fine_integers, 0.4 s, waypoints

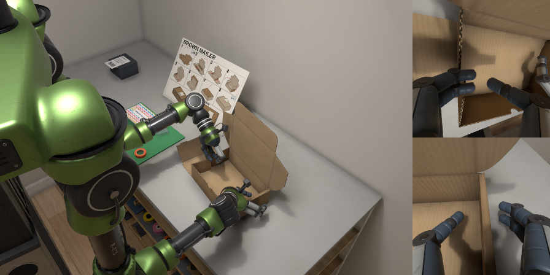R 577 -118 843, 79 -6 -62, -2 -100 8, 59, tips 0 -38 146, 12 37 147, -12 37 147. L 556 96 868, 6 -31 -95, 0 -95 31, 16, tips 0 17 129, 12 -16 131, -12 -16 131. Base. Camera 29 -652 1839, 40 62 -68, 84 -54 0
57730,-11799,84288,27558,218,13387,5870,0,-3844,14573,1151,3733,14695,-1152,3739,14660,55575,9560,86810,28285,174,811,1585,0,1710,12942,1151,-1578,13081,-1151,-1593,13111,0,0,0

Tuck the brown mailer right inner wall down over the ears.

57691,-11850,84743,27568,235,13441,5920,0,-3794,14575,1152,3777,14698,-1151,3813,14663,55481,9558,86425,28255,158,707,1825,0,1720,12901,1152,-1827,13238,-1152,-1787,13102,-9,0,2
